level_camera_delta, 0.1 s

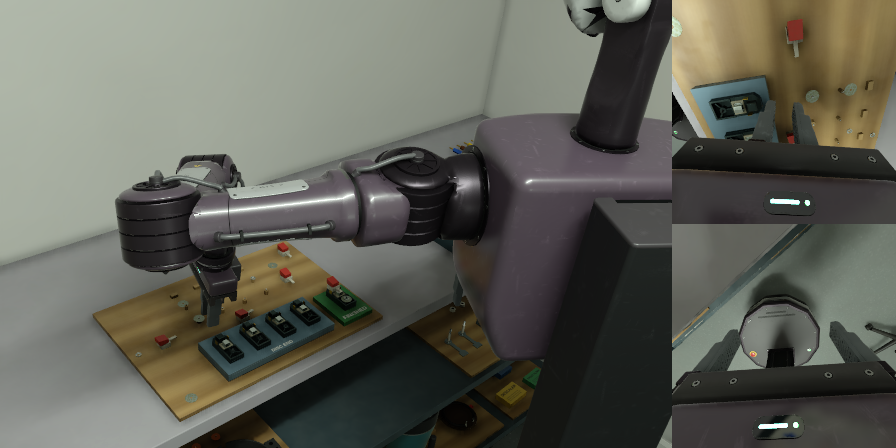R 366 846 1119, 0 100 0, 99 0 15, 110. L -151 825 990, -6 100 7, -46 -9 88, 20. Base. Camera 888, 4 53 85, 100 -8 0

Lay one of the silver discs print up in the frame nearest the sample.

R500500501500500500500 L480513531493515496506 B500500500
